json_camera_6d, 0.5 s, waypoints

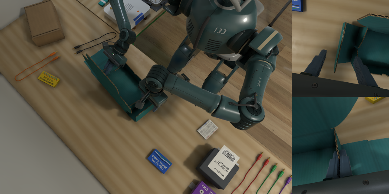R -200 -126 1025, -56 72 40, -67 -68 29, 3. L 15 23 845, -10 42 90, -64 -72 26, 60. Base. Camera 1725, -2 -37 -93
{"right": {"position": [-0.200, -0.126, 1.025], "rotation": [-0.483, 0.105, -0.869, -0.671, -0.682, 0.290], "gripper": 0.003}, "left": {"position": [0.015, 0.023, 0.845], "rotation": [-0.763, 0.550, -0.340, -0.639, -0.722, 0.264], "gripper": 0.060}, "base": [0.000, 0.000, 0.000]}

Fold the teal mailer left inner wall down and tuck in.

{"right": {"position": [-0.199, -0.123, 1.038], "rotation": [-0.501, 0.128, -0.856, -0.670, -0.683, 0.290], "gripper": 0.003}, "left": {"position": [0.056, 0.089, 0.861], "rotation": [-0.762, 0.546, -0.349, -0.633, -0.741, 0.224], "gripper": 0.071}, "base": [-0.001, 0.000, 0.000]}
